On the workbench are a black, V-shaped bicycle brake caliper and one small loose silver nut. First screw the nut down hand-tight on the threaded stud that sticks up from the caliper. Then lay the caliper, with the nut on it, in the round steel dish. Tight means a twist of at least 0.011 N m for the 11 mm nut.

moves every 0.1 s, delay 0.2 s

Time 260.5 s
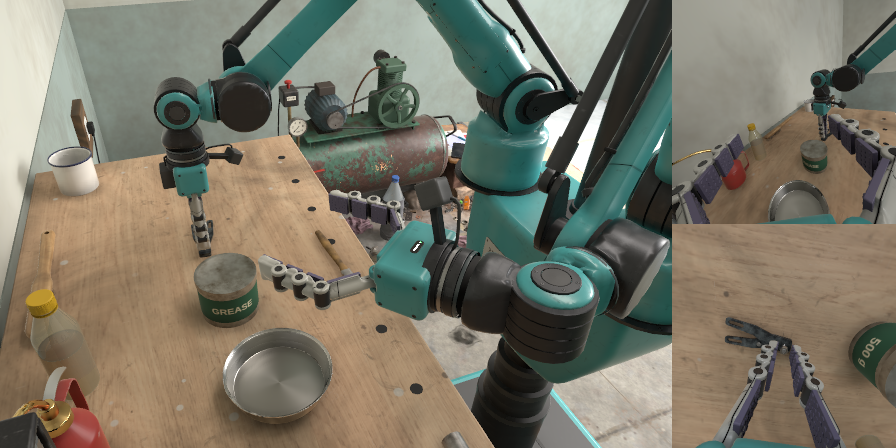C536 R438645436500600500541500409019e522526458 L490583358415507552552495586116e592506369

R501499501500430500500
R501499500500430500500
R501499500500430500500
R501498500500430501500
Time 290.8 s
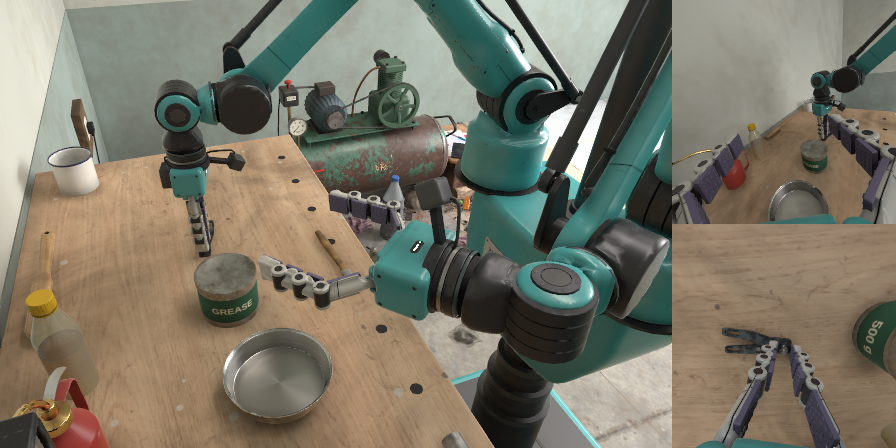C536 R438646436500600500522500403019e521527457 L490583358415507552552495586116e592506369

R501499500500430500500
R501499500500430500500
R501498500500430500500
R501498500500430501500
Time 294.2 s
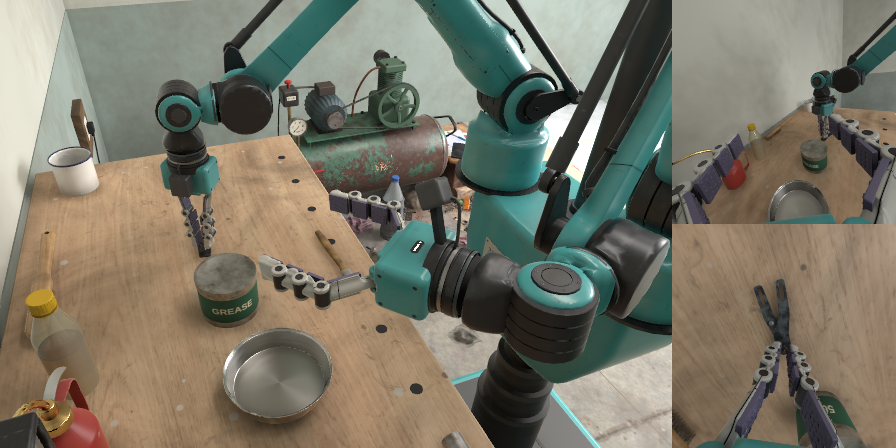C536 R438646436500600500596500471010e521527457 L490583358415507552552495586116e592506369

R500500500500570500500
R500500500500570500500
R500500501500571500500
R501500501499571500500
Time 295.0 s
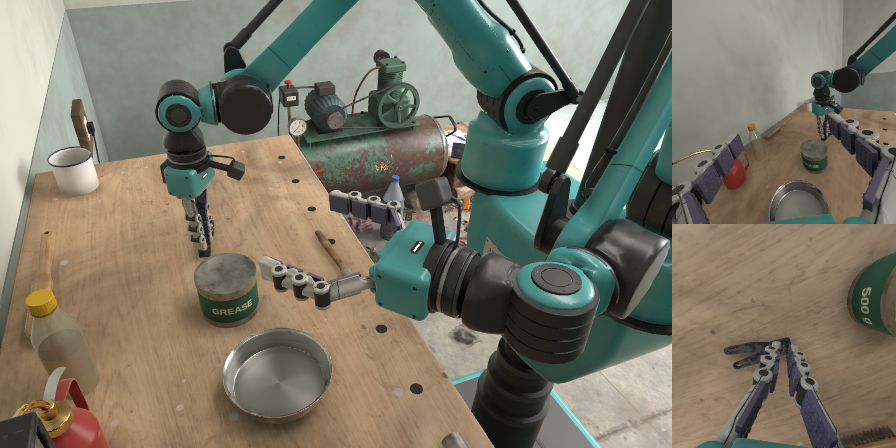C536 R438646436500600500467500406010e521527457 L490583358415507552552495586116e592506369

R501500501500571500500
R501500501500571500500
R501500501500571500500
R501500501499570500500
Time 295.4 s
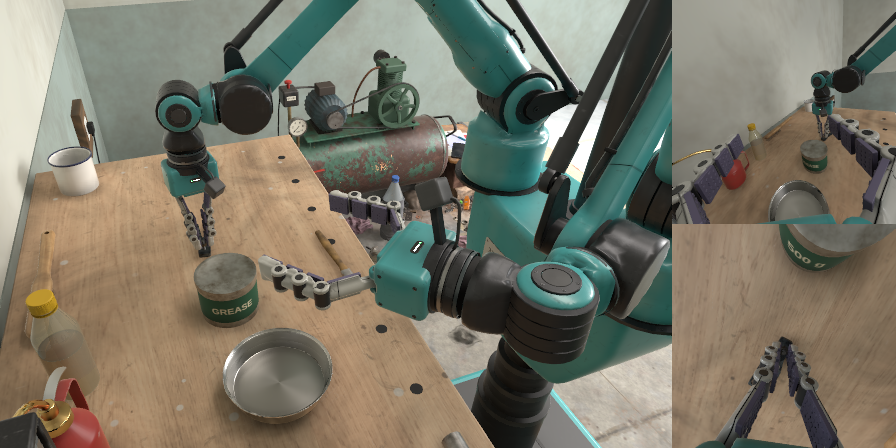C536 R438646436500600500409500458010e521527457 L490583358415507552552495586116e592506369

R501500501499570500500
R501499501499567500500
R501499501500548499500
R501499501500527500500
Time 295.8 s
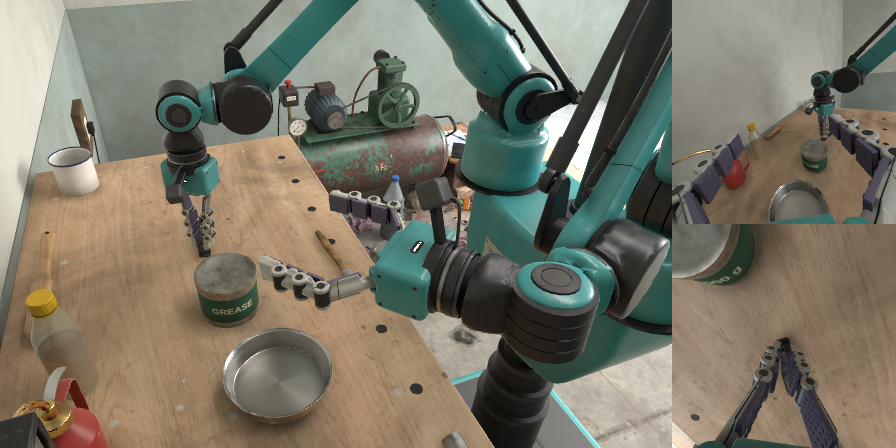C536 R438646436500600500407500537010e521527457 L490583358415507552552495586116e592506369

hold
hold
R501499501500500500500
hold
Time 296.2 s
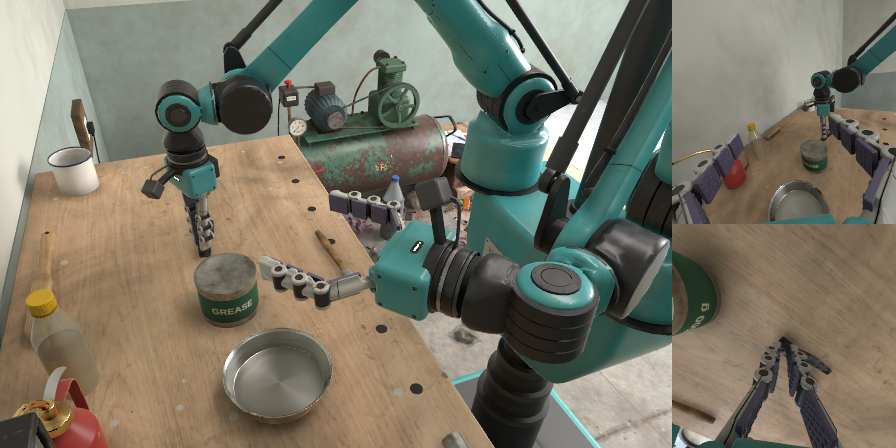C536 R438646436500600500430500572010e521527457 L490583358415507552552495586116e592506369

R500499500500500500509
hold
R501499500500500500500
hold
R501498501500488500500
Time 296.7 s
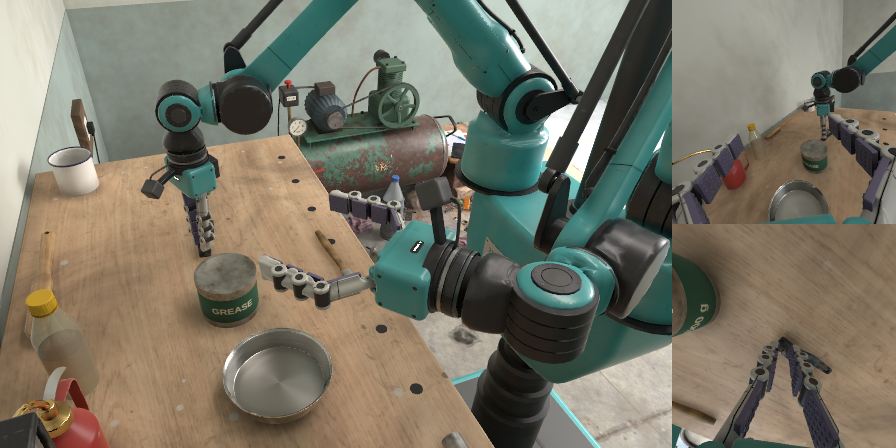C536 R438646436500600500431500572020e521527457 L490583358415507552552495586116e592506369

R501498501500466500500
R501498501500447500500
R501499500500435500500
R501499500500431500500
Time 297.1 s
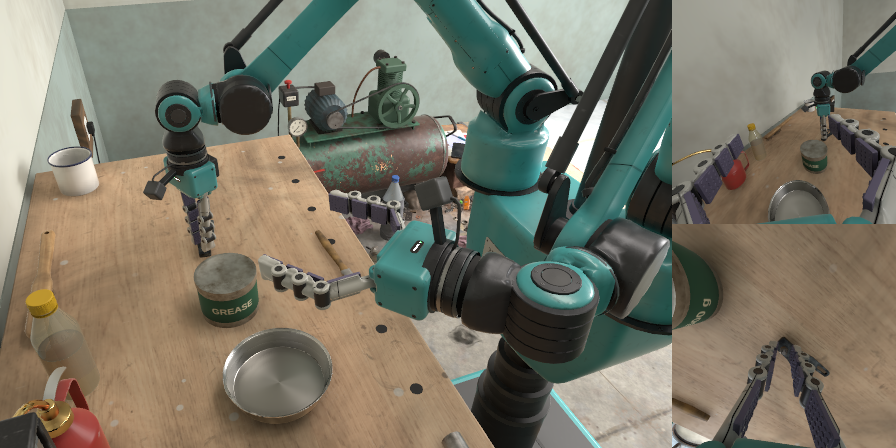C536 R438646436500600500422500563019e521527457 L490583358415507552552495586116e592506369

R501499500500430501500
R501498500500430501500
R501498500500430500500
R501498501500430500500
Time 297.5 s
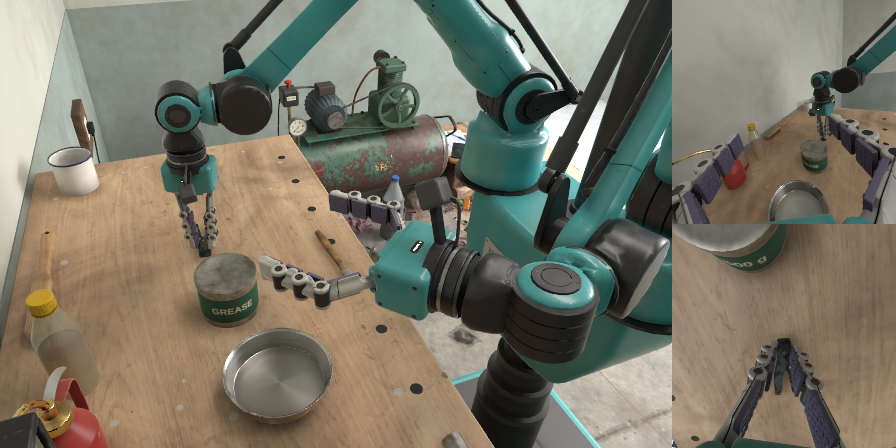C536 R438647436500600500400500492019e521527457 L490583358415507552552495586116e592506369

R500498501500430500500
R500498501500430500500
R501498500500430500500
R501499500500430501500
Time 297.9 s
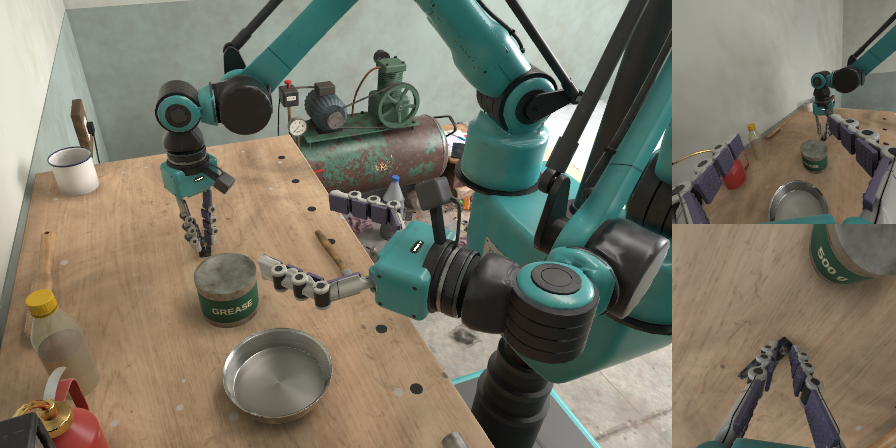C536 R438646436500600500437500422019e521527457 L490583358415507552552495586116e592506369

R501499500500430501500
R501499500500430501500
R501498501500430500500
R501498501500429500500
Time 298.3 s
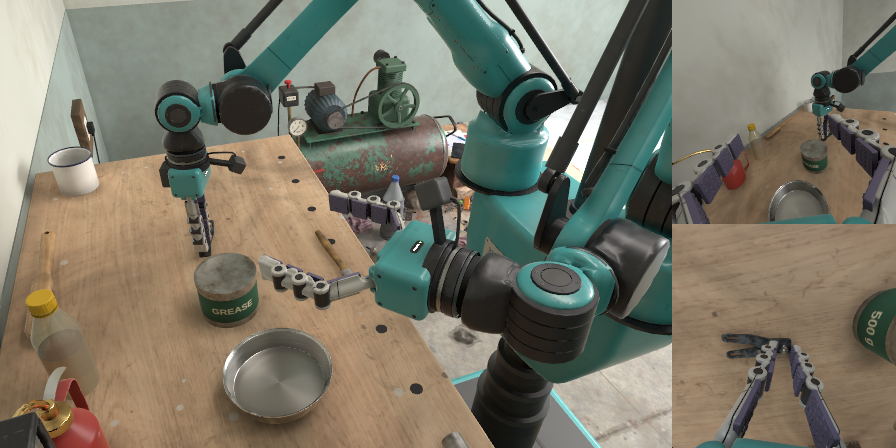C536 R438646436500600500512500401019e521527457 L490583358415507552552495586116e592506369

R501498501500429500500
R501499500500430501500
R501499500500430501500
R501498500500430501500
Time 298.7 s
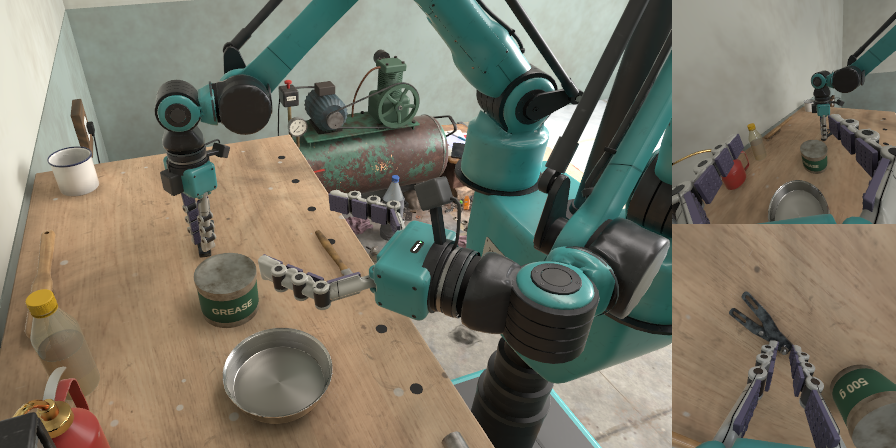C536 R438646436500600500580500440019e521527458 L490583358415507552552495586116e592506369

R501498500500430500500
R500498500500430500500
R500499500500430500500
R501499501500430501500
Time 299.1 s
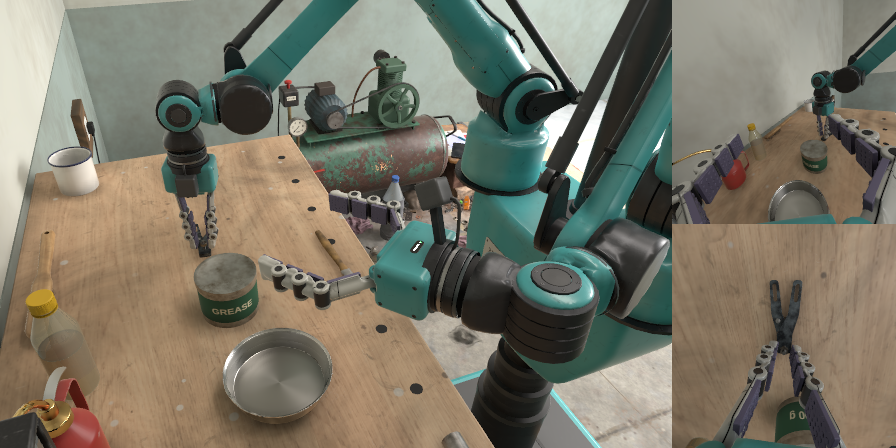C536 R438646436500600500599500516019e521527458 L490583358415507552552495586116e592506369

R501498501500430501500
R501498501500442501500
R501498500500463500500
hold
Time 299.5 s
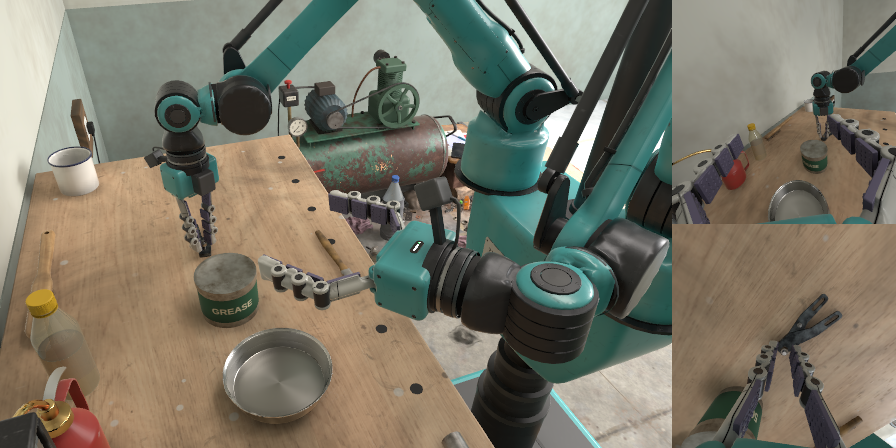C536 R438647436500600500557500582019e521527457 L490583358415507552552495586116e592506369

hold
hold
hold
R501498501500500500489
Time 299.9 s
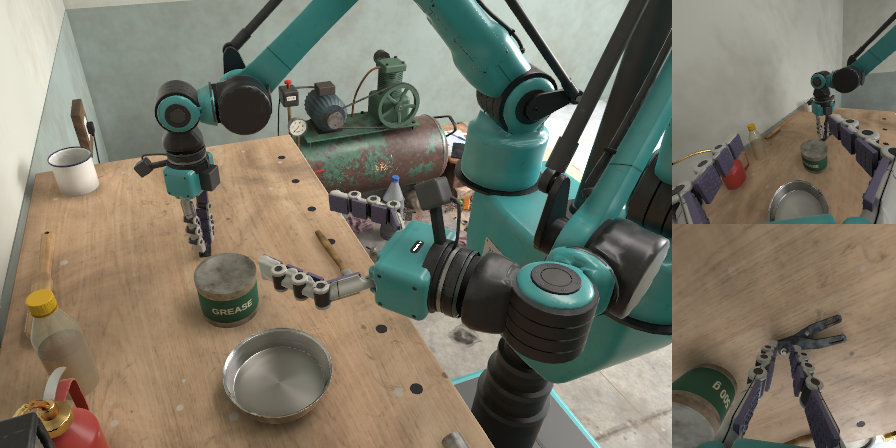C536 R438646436500600500528500596019e521527457 L490583358415507552552495586116e592506369

hold
hold
hold
R501499500500504501500
R501499500500522500497
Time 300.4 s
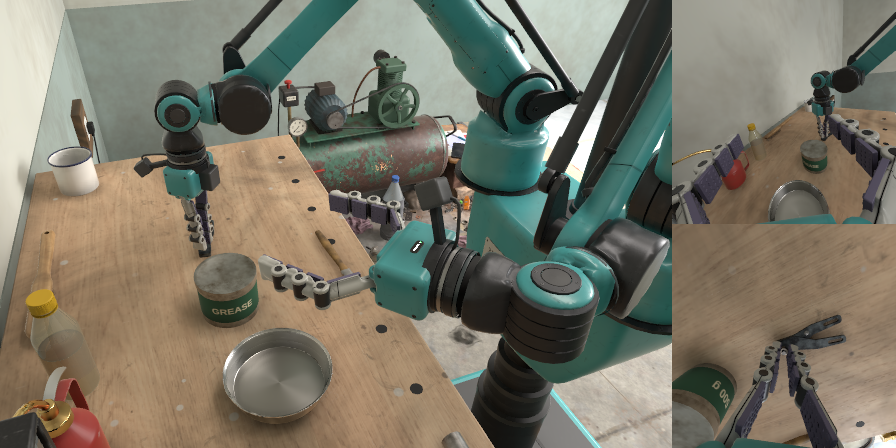C536 R438646436500600500527500596010e521527457 L490583358415507552552495586116e592506369

R501500500500544500500
R501500500500560500500
R501500500500567500500
R501500500500570500500
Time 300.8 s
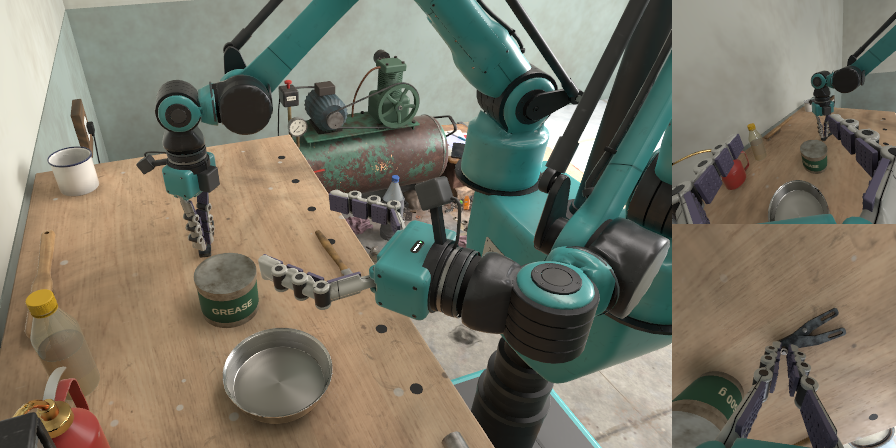C536 R438646436500600500546500589010e521527457 L490583358415507552552495586116e592506369

R500500500500570500500
R500500500500570500500
R500500500500570500500
R500500500500571500500
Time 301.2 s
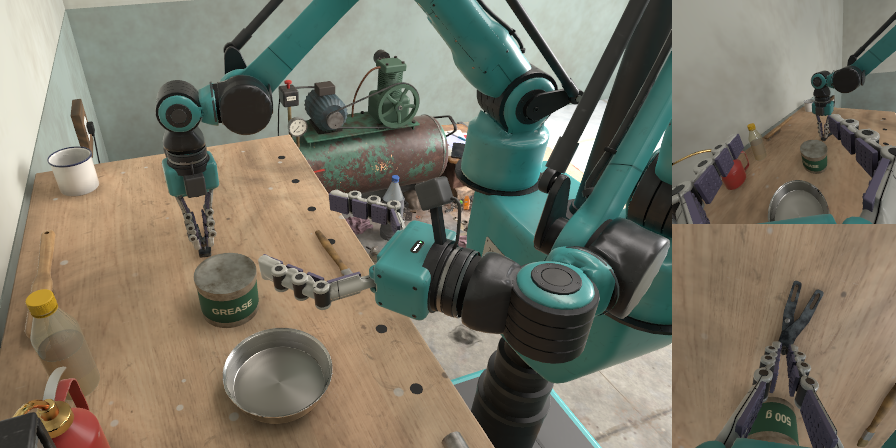C536 R438646436500600500595500530010e521527457 L490583358415507552552495586116e592506369

R500500501500571500500
R500500501499571500500
R500500501499570500500
R501500501499570500500
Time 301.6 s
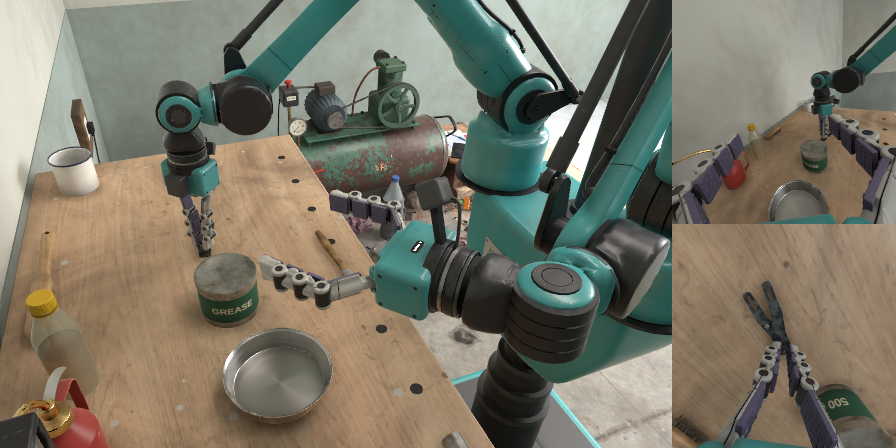C536 R438646436500600500588500452010e521527457 L490583358415507552552495586116e592506369

R501500501500570500500
R501500500500571500500
R500500501500571499500
R500500501500571499500
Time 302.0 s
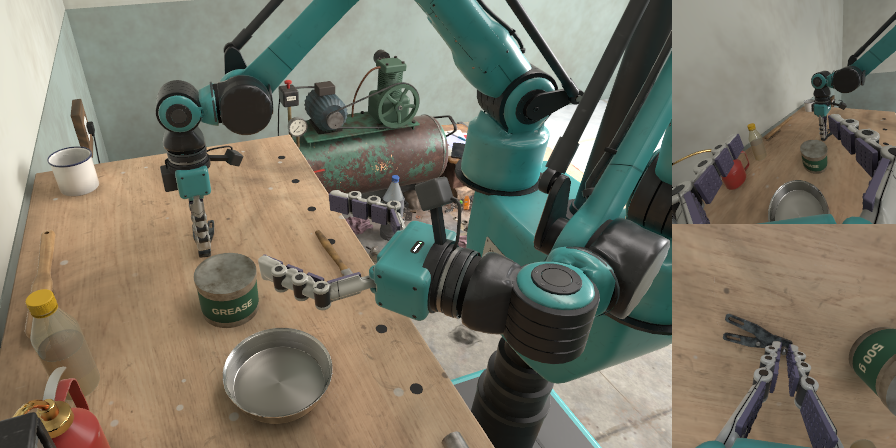C536 R438647436500600500527500404010e521527457 L490583358415507552552495586116e592506369

R500500501500570500500
R501500501500570500500
R501500501500570500500
R501500501500571500500
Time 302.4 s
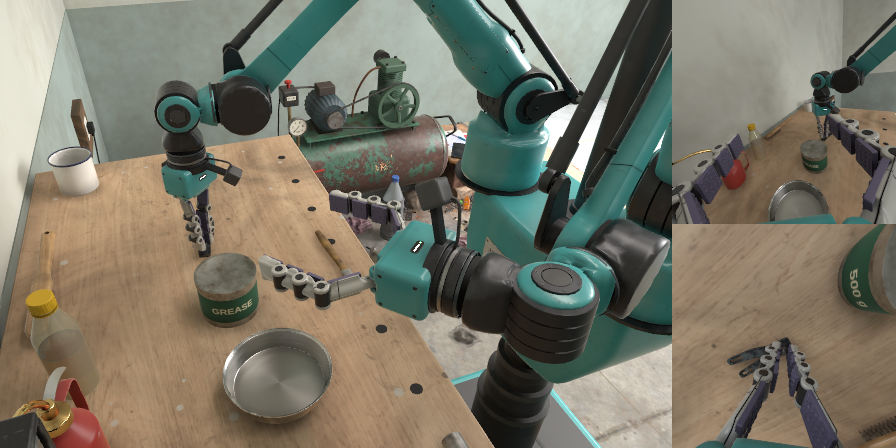C536 R438647436500600500449500414010e521527457 L490583358415507552552495586116e592506369

R501500501500571500500
R501500501500571500500
R501500501500570500500
R501500501500570500500
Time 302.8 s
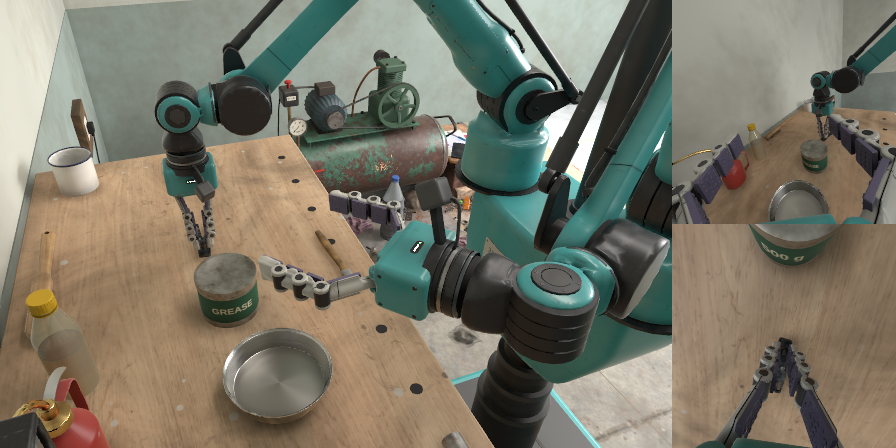C536 R438647436500600500403500477010e521527457 L490583358415507552552495586116e592506369

R501499501500567500500
R501499501500548500500
R501499501500527500500
hold
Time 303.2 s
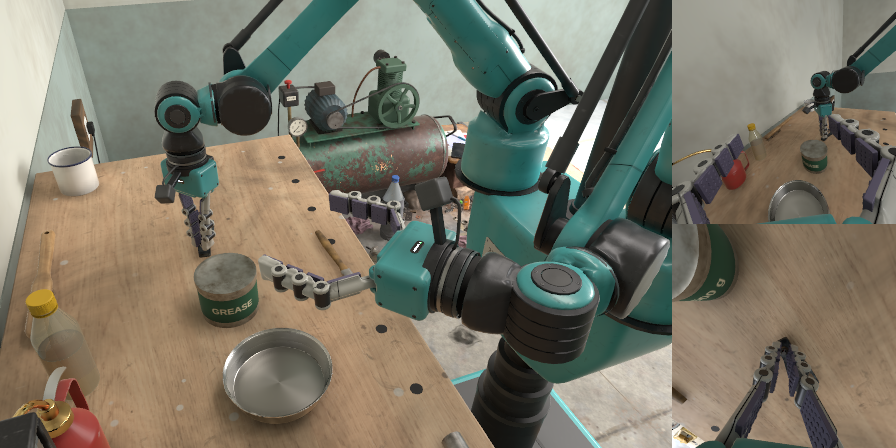C536 R438647436500600500416500554010e521527457 L490583358415507552552495586116e592506369

hold
hold
hold
R501499500500500500509
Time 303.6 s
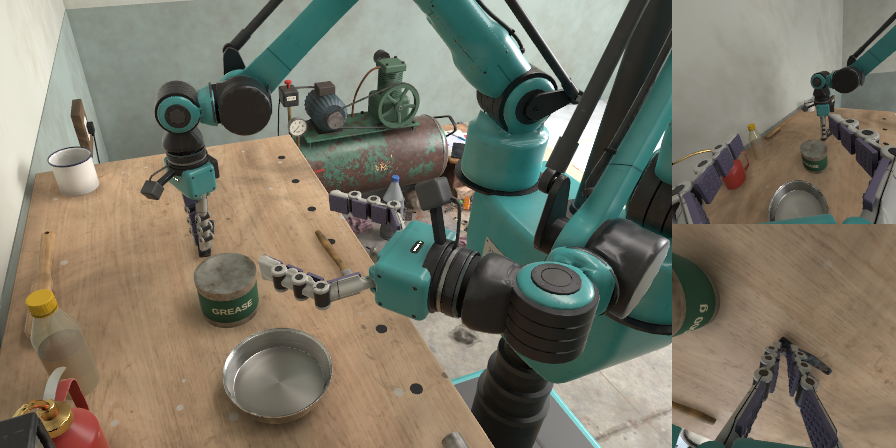C536 R438647436500600500431500572010e521527457 L490583358415507552552495586116e592506369

hold
hold
hold
R501498501500488500500
R501498501500466500500
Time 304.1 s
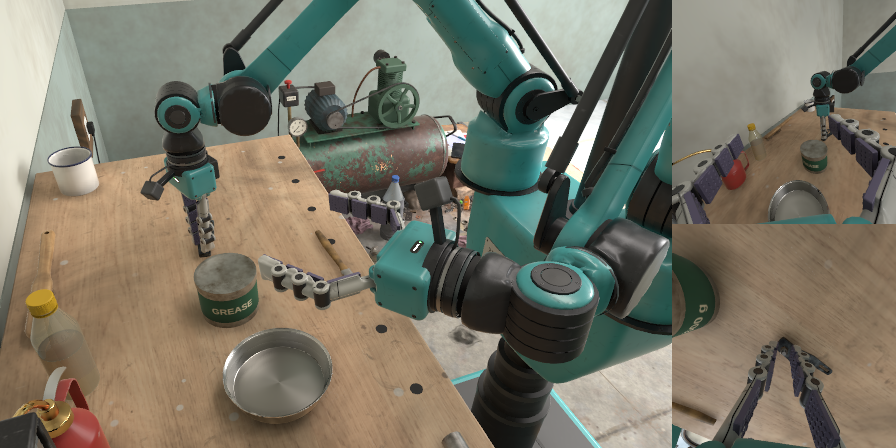C536 R438647436500600500431500572019e521527457 L490583358415507552552495586116e592506369

R501498501500446501500
R501498500500435501500
R501499500500431500500
R501499500500430500500
